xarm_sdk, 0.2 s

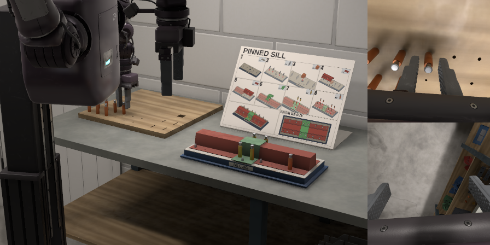R 349 -272 401, 0 0 -100, 0 100 0, 110. L -13 599 56, 0 0 -100, 91 -41 0, 27. Base. Camera 593 -1474 746, -17 93 -33, 98 18 -1
right.set_servo_cartesian([349.1, -271.6, 401.2, 180.0, -0.1, -180.0])
right.set_gripper_position(850)
left.set_servo_cartesian([-12.7, 599.1, 56.4, -179.9, 0.0, 65.7])
left.set_gripper_position(207)
base.move(0.0, 0.0, 0.0)

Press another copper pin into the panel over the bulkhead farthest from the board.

right.set_servo_cartesian([349.1, -271.3, 401.3, 179.9, -0.1, -180.0])
left.set_servo_cartesian([-12.8, 599.8, 42.4, -179.8, -0.1, 65.7])
base.move(0.1, -0.1, 0.0)
